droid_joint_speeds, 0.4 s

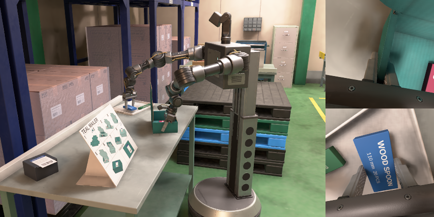R joints 84 21 -125 38 -61 20 -3, 665 -399 892, 4 -6 -100, 88 48 0, 53. L joints 84 16 -119 107 -56 -38 -13, 512 118 878, 40 -6 -91, -14 -99 0, 9. Torso joints 828. Base. Camera 915 1908 1589, -21 -93 -30, -97 22 -1

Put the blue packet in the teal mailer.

[0.12, 0.05, -0.06, 0.18, 0.01, 0.01, 0.10, 0.54, 0.00, 0.00, 0.00, 0.00, 0.00, 0.00, 0.00, 0.94, -0.002, 0.000, 0.000, 0.000]
